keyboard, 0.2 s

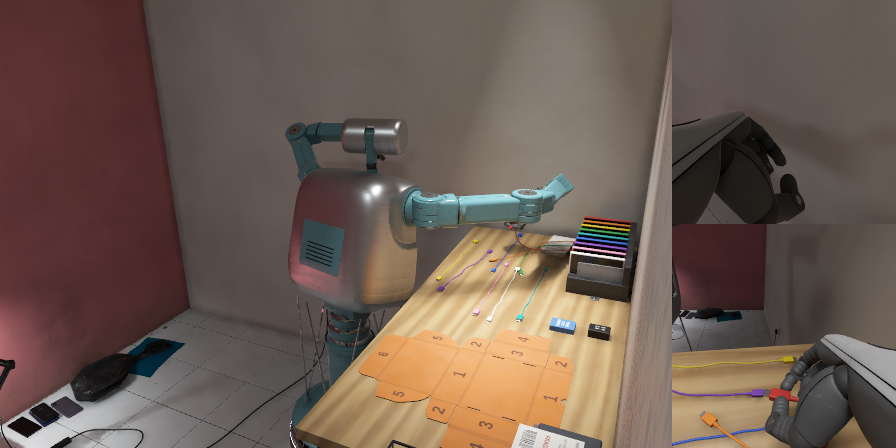R 593 710 1834, -45 84 -29, -47 5 88, 2, tips 17 34 105, 18 58 108, 6 44 65. L 159 521 2201, 55 79 27, 44 0 -90, 5, tips 18 -32 106, 18 -62 108, 6 -43 74. Base. Camera 804, -2 34 94, 100 5 0

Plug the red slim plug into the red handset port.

R> d21 w4 k1 q3 l11 x1
